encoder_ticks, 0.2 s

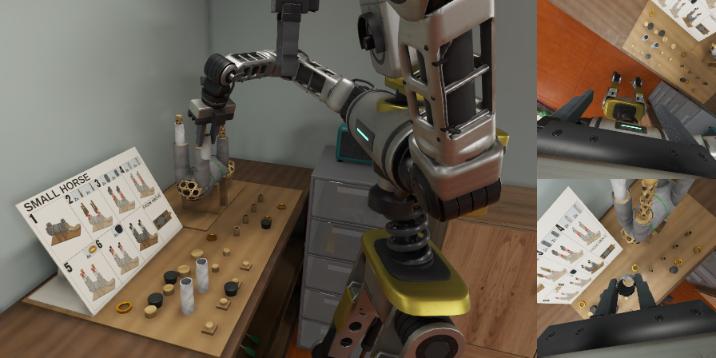R joints 117 56 -107 112 -95 96 105, 447 -300 337, 23 -29 -93, -79 -61 0, 29. L joints 154 22 -100 91 -30 104 -109, 274 56 582, 0 0 -100, 0 -100 0, 110. Torso joints 466. Base. Camera 333 674 648, -6 -92 -40, -100 5 3
3379,2691,830,3328,962,3136,3246,29,3805,2294,907,3080,1708,3229,810,110,466,0,0,2048

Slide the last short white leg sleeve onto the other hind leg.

3420,2724,850,3263,977,3178,3139,26,3805,2294,907,3080,1708,3228,811,110,466,0,0,2048
